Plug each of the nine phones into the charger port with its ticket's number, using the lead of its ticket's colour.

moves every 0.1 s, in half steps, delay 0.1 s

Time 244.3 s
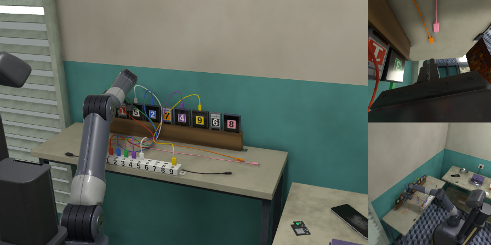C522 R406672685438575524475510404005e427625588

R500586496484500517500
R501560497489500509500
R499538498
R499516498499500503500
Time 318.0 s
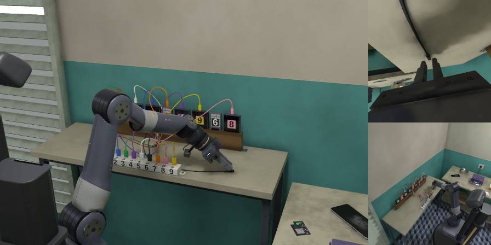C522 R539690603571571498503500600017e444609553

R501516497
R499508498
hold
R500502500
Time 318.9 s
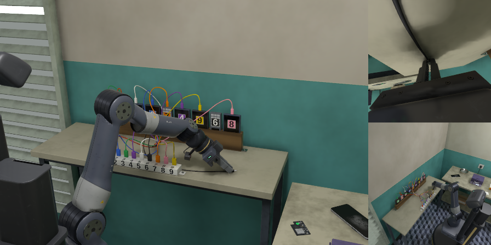C522 R540692604571571498503500600008e445609554

hold
R500488496
R500472496501502502500
R500444500505504504500
R498422501509506506500
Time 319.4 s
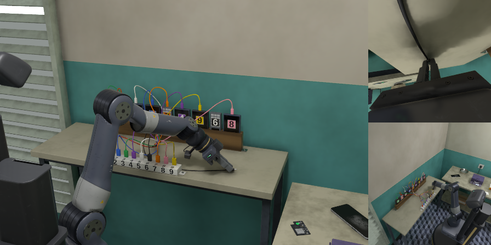C522 R540690603570571498504500600008e444609553

R496414505515510512500
R494416509522514517500
R491428512525516518500
R491440515526516515500
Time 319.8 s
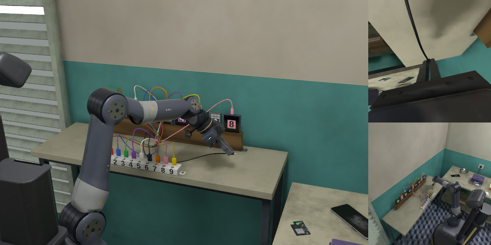C522 R539672604563577501512489599008e441607549

R490446518528518516500
R489452521527518514500
R489454523527518514500
R488458526526518512500
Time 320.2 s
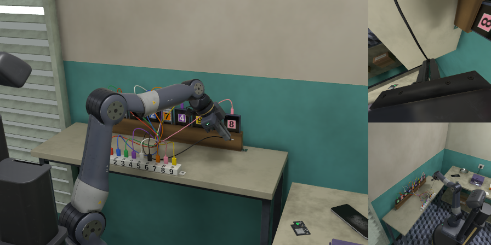C522 R536659609554583511528469591008e440606548

R489460528526520512500
R487460529528522511500
R487462532528522511500
R485462533525522510500
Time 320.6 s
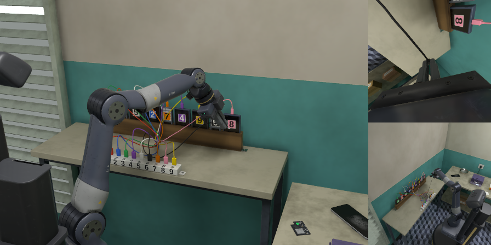C522 R534651615549585519543457579008e441607548

R488464533525522510500
R488466533525524510500
R487468536523524511500
R485468537523524511500
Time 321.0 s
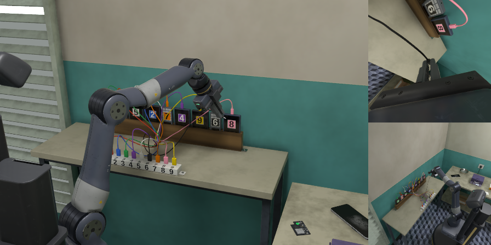C522 R531643622547584527559447561008e442607550

R486470539523524511500
R486472539522524512500
R489476540522524512500
R489476540522524512500
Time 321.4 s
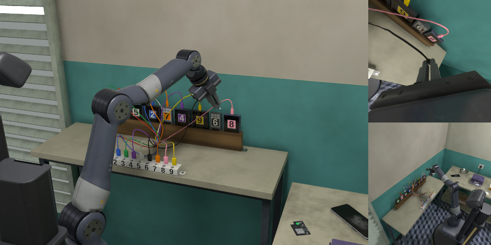C522 R527636632544583534575445536008e444609555

R489480540521524515500
R490484541520524518500
R493490539519522519500
R494494536520520521500
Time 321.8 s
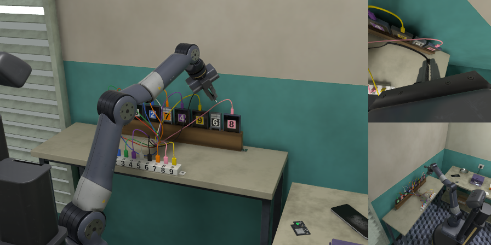C522 R525632641541583539586451513008e448613561

R494498536521520522500
R498504534521518522500
R499512533521518522500
R503516528521516522500
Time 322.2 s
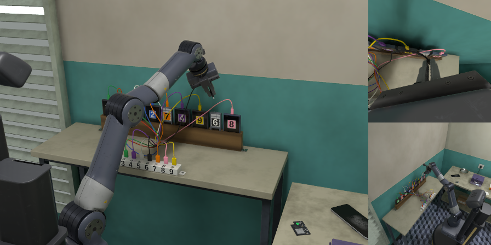C522 R524632648534583545593464495008e451616565

R506524525520516525500
R508532521522514524500
R510540520522514521500
R513542518524516520500
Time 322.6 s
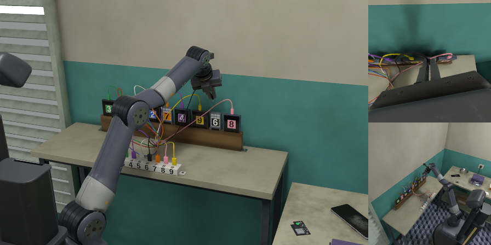C522 R526639655524580556597486478008e455618565

R514540515524518513500
R512534512523518507500
R504520507515514502500
R502510503509508499500
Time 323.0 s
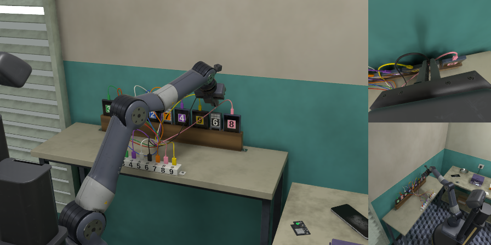C522 R529648659525571565593500465008e453616562

hold
hold
R499498498500500500500
hold
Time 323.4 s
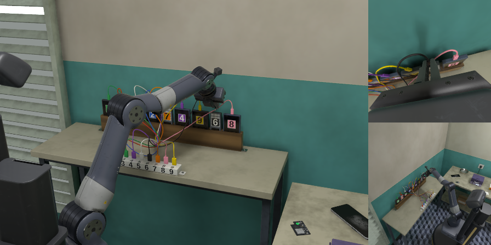C522 R529648659527569567593500462008e453615562

hold
R501504502
R502510503
R501512502
R499510498
R499510498
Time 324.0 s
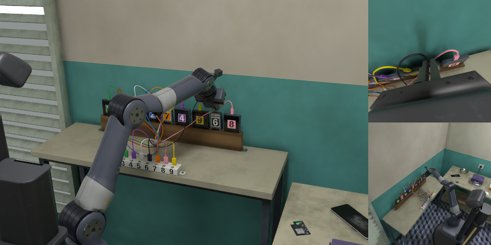C522 R529650660527569567593500462008e453616562

R499510498
hold
hold
hold
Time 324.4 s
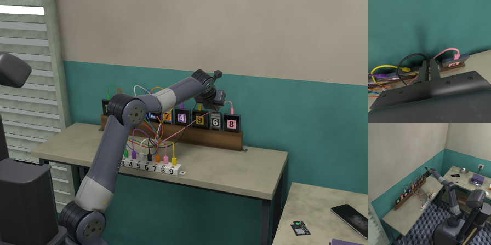C522 R529651660527569567593500462008e453615562

R501516502497500502500
R501526502495500503500
R503532501
R504538502495500503500
R504532502
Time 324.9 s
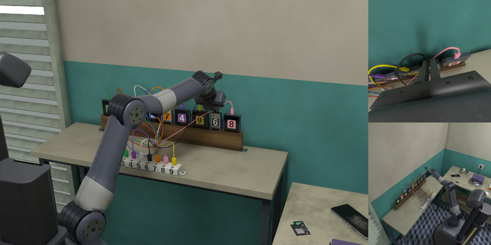C522 R529653660527569567593500462008e453616562

R502530503
R501520502495500503500
R500508500497500502500
R500502500
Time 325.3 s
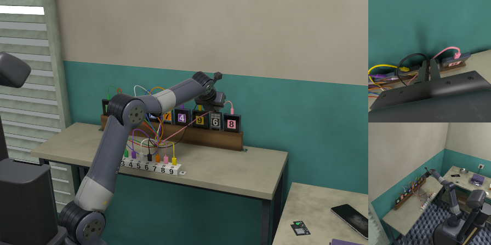C522 R529653660527569567593500462008e453616562

R499498498498500501500
R499496498
hold
hold
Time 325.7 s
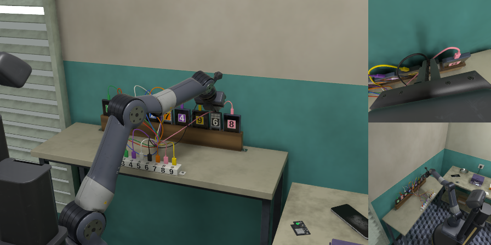C522 R529653660527570567593500462008e453616562

hold
hold
hold
R498498497
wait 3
